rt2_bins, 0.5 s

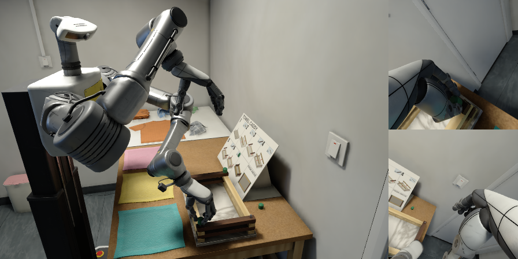R 499 -260 515, 0 0 -100, 100 0 0, 104, tips 9 -10 133, 25 112 135, 7 113 135, -11 113 131. L 500 -264 113, 0 -1 -100, -95 30 -1, 14, tips 16 -35 134, 25 -64 135, 6 -68 135, -11 -61 132. Base. Camera 465 -1010 771, 3 92 -39, 100 -4 -2

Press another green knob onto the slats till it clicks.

0 128 128 128 128 128 128 0 128 128 128 128 128 128 128 128 128 128 128 128 128 128 124 128 128 128 255 127 131 129 128 127 128 128 128 128 128 128 128 128 128 128
